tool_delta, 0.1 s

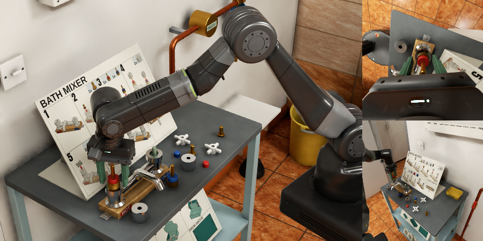R -175 946 1131, 0 100 -1, -98 0 22, 50. Base. Camera 1046, 0 56 83, 100 0 0

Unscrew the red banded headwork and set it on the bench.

R500500504500500500500 B500500500
